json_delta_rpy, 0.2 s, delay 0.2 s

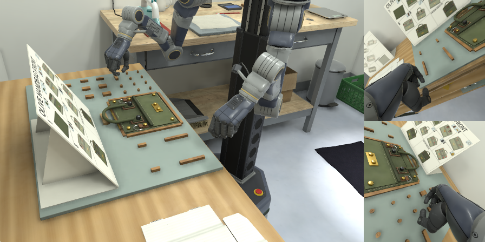R 404 -276 70, 0 -1 -100, 97 26 -1, 7, tips 18 31 107, 18 62 108, 7 44 74, -10 40 66, -21 39 60. L 419 271 70, -1 1 -100, -96 26 1, 7, tips 18 -31 107, 18 -63 108, 7 -43 74, -10 -40 66, -21 -39 59. Base. Camera 1077 735 640, -60 -58 -55, -72 70 4

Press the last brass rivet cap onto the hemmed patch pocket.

{"done": true}
